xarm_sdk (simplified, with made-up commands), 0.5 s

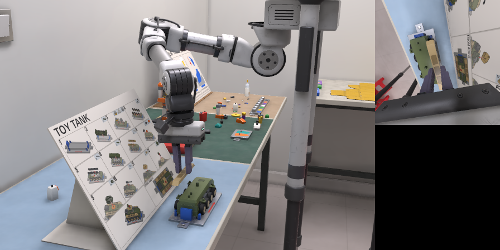R 369 402 99, -6 -1 -100, 100 3 -6, 16. Base. Camera 5 1373 520, 33 -90 -28, -94 -34 1
arm.set_servo_cartesian([369.0, 401.6, 99.5, -176.3, 0.2, 91.9])
arm.set_gripper_position(127)
base.move(0.0, 0.0, 0.0)

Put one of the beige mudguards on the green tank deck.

arm.set_servo_cartesian([365.4, 409.4, 81.9, -176.3, -0.1, 91.9])
arm.set_gripper_position(104)
